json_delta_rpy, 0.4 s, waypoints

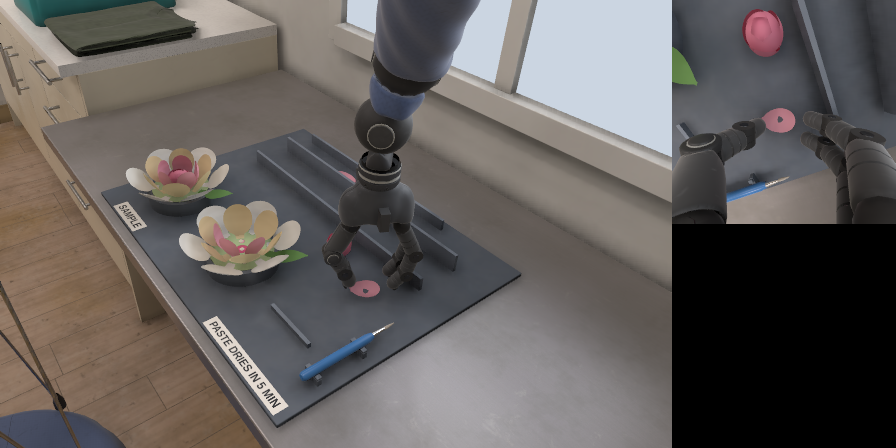R 467 -611 45, 0 0 -100, 68 -74 0, 47, tips 0 -36 177, 15 34 178, -15 34 178. Base. Camera -132 -900 634, 69 41 -60, 53 -85 3

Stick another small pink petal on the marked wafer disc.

{"arm": {"position": {"x": -5.2, "y": 4.6, "z": -12.2}, "thumb": {"thumb_x": 0.0, "thumb_y": -0.1, "thumb_z": 0.0}, "index": {"index_x": 0.0, "index_y": 0.2, "index_z": 0.0}, "middle": {"middle_x": 0.0, "middle_y": 0.1, "middle_z": -0.1}}, "base": {"forward": -0.1, "left": 0.0, "turn_left": 0.0}}
